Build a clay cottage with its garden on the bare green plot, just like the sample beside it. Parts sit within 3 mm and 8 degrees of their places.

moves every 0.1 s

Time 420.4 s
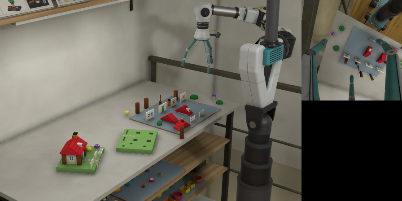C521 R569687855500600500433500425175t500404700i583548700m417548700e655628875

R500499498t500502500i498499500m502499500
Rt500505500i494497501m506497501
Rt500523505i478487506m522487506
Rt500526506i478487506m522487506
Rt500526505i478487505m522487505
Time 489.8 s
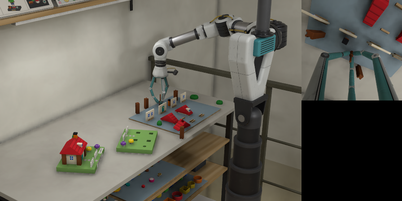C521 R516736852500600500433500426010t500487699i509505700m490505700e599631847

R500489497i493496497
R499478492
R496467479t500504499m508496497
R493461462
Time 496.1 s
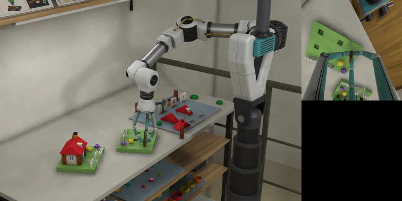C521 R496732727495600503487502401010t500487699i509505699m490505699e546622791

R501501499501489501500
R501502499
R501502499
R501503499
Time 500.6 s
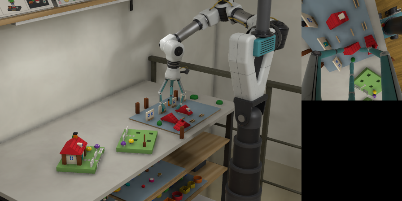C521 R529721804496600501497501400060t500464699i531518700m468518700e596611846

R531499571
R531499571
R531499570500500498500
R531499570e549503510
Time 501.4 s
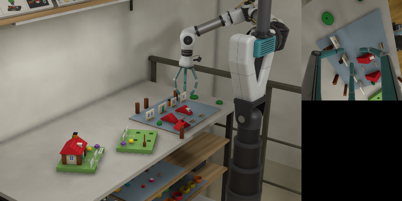C521 R550722853498600500497500400060t500464699i531518700m468518700e632613855

R532499570e529507501
R531502570
R530509567501500499500
R527519561
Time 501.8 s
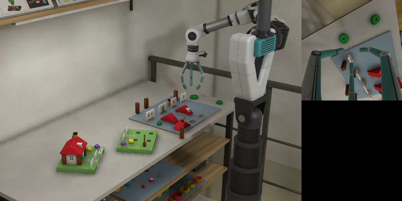C521 R561723877499600499497499400060t500464699i531518700m468518700e641616855

R521531546
R514537530
R508535515
R503527506
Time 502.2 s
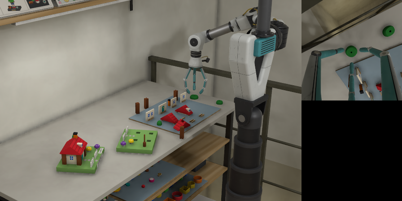C521 R565736888500600499497499400060t500464699i531518700m468518700e640623856

R500515501
hold
hold
hold
hold
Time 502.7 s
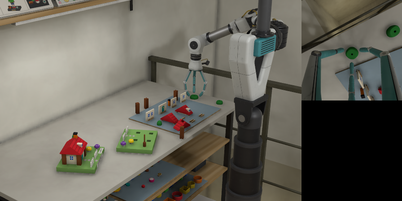C521 R565738888500600500497500400060t500464699i531518700m468518700e639625856

hold
R500498498
hold
hold
R500498498
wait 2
R500503498
R499507498
R499511498
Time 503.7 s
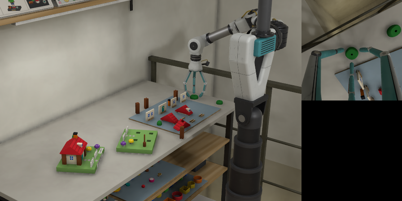C521 R565740888500600500497500400060t500464699i531518700m468518700e638626856

R499510499
R500506499
hold
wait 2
Rt500502500i497498500m503499500
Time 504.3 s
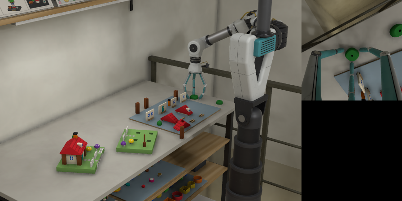C521 R565743888500600500497500400059t500464699i531518700m468518700e637627855

Rt500504500i495497500m505497500
Rt500504500
Rt500504500i495497500m504497500
Rt500504500i495497500m505497500
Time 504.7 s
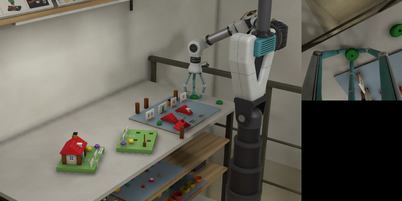C521 R565743888500600500497500400047t500469699i525515700m474515700e637627855

Rt500504500i495497500
Rt500504501i495497500m505497500
Rt500504500i500500499m500500499
Rt500503499i494497498m506497498
Rt500507497i488494496m511494496
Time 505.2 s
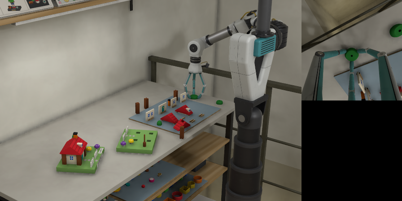C521 R565742888500600500497500400042t500472699i523514699m476514699e637627855

R500497498i487493497m513493497
R500488497i489493497
R498477495i489494497e504488500
R494462486t500507499m511494497
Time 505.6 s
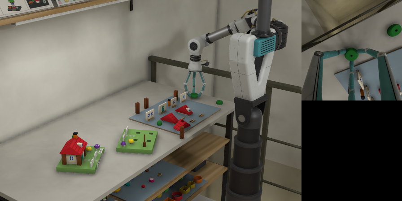C521 R565738887500600500497500400041t500472699i523513699m477513699e638626856

R489453474
R482451457
R477456445
R473463436
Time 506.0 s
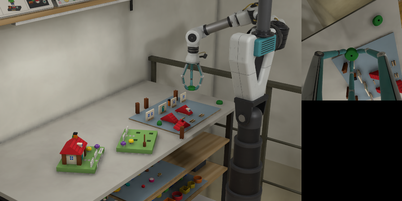C521 R559723873499600501497501400041t500473699i523513699m477513699e640617855

R470470432e484483499
R469476429e475482498
R469480428
R470484427
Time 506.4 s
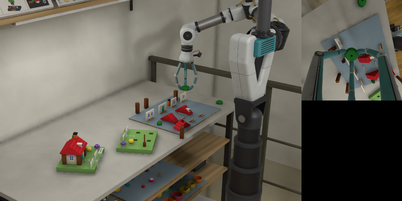C521 R549716853499600501497501400041t500473699i523513699m477513699e633610855

R470486427
R470488427499500500500
R469489427
R469491427e451492488
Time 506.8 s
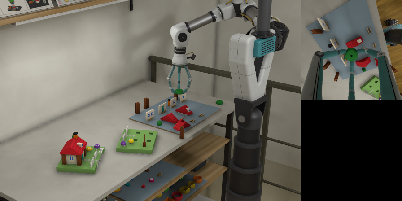C521 R538712825500600500497500400041t500473699i523513699m477513699e618607852

R468493426e448492485
R468494426e445494481
R469495426e445497478
R469496426e446498475
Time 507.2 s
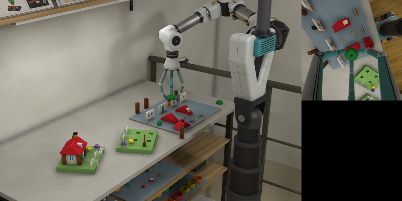C521 R527710801500600500497500400040t500473699i523513699m477513699e599604846

R469497426e445498470
R469498426
R469498427
R469498427
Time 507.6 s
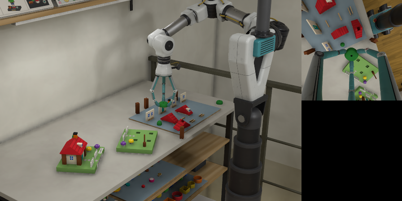C521 R516710776500600500497500400040t500473699i523513699m477513699e579604834

R469499427
R469501426
R469504426
R469507427i489496497m511495497
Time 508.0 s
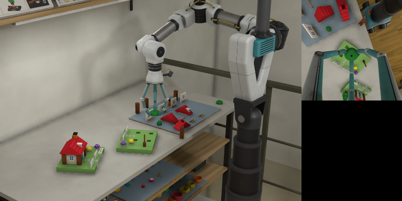C521 R506710751500600500497500400040t500473699i523513699m477513699e562606817

R470510430
R474514437
R479519447
R486521464
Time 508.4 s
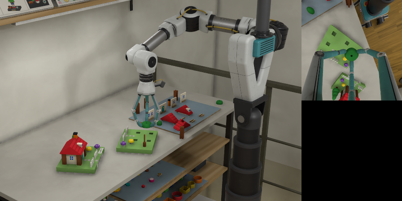C521 R498715732500600500497500400040t500473699i522513699m476513699e550612798

R491521478
R496514490
hold
hold
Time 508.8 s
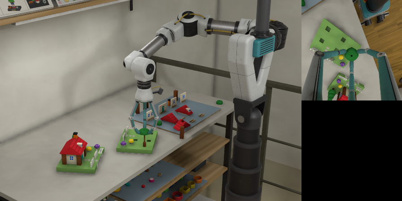C521 R495721727500600500497500400040t500473699i522513699m476513699e547617793

hold
hold
hold
R501499501
hold
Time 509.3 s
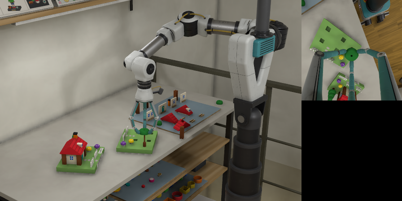C521 R495721727500600500497500400040t500473699i522513699m476513699e547617793

R501500501
hold
hold
hold
Ri489494497m512496497
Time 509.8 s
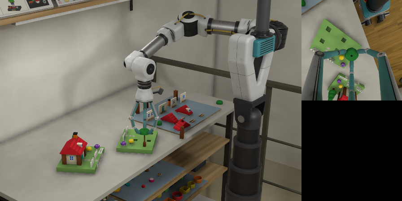C521 R495721727500600500497500400040t500473699i522513699m476513699e547617793

R501500498
R501501498
R501502498
R501502498
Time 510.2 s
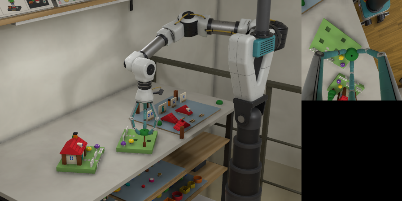C521 R496721727500600500497500400040t500473699i523513699m477514699e547617793

R501502499
R500503499
R500504499
R500505499
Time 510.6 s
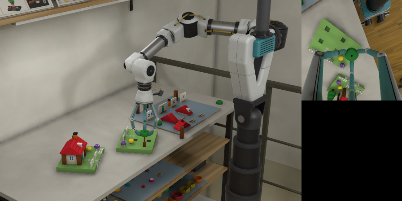C521 R495723727500600500497500400040t500473699i523513699m477514699e547618793

R501506499
R501506499t500507498i489496497m511494497
R501507499
R501506499
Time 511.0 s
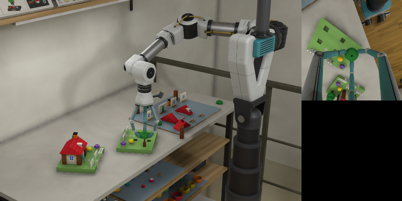C521 R496725727500600500497500400040t500473699i523514699m477514699e547619793

R501507499
R501506500
R501506500
R500506500
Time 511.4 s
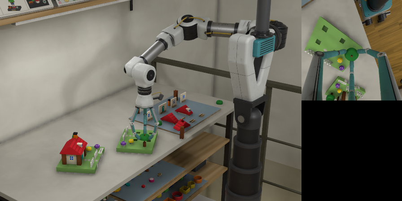C521 R496727727500600500497500400040t500473698i523514699m477514699e546621792

R500506499
R501507499
R501507499
R501507499
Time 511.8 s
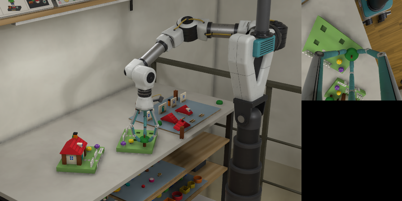C521 R496730727500600500497500400040t500473698i523514699m477514699e546622792

R500506499
R500505499
hold
R501501499
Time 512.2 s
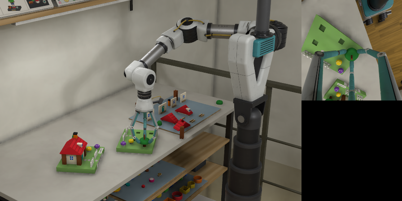C521 R495732727500600500497500400040t500473698i523514699m477514699e546624792

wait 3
Rt500504499i493496498m508497498
Rt500501500i498499500m502499500
Rt500499500i501500500m499500500
Rt500499500i501501500m499501500
Rt500498500i502501500m499501500
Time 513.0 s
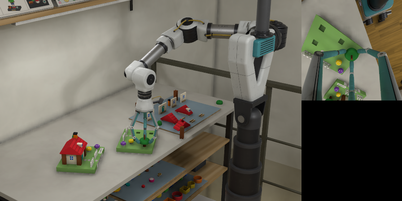C521 R496732727500600500497500400044t500472699i524514699m475515700e546624792

Rt500497500i502501500m498501500
Rt500495500i505503500m496502500
Rm496502500
Rt500497501
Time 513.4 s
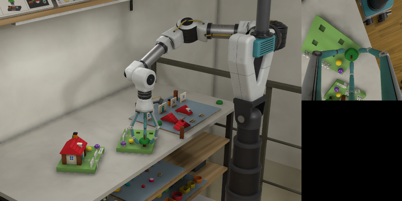C521 R496732727500600500497500400054t500467699i529517700m471517700e546624792

hold
R500496499
R500487500
R503476504
R509466516
